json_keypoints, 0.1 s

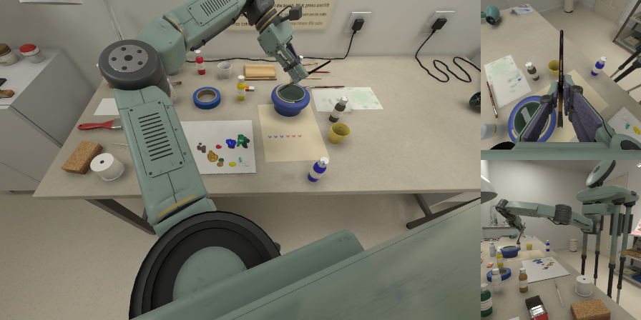R 640 -361 210, -61 -46 -65, -60 80 -1, 8. Base. Head -20 57. Camera 222 -24 535, 51 -19 -84, -34 -94 0
{"arm": {"points": [712.2, -305.7, 287.3, 647.9, -372.4, 209.8, 631.1, -350.3, 209.7]}, "base": [0.0, 0.0, 0.000], "head": [-0.351, 0.998]}

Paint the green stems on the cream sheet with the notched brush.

{"arm": {"points": [688.9, -264.3, 286.9, 615.8, -320.9, 209.7, 605.3, -303.9, 209.7]}, "base": [-0.1, 0.0, 0.000]}
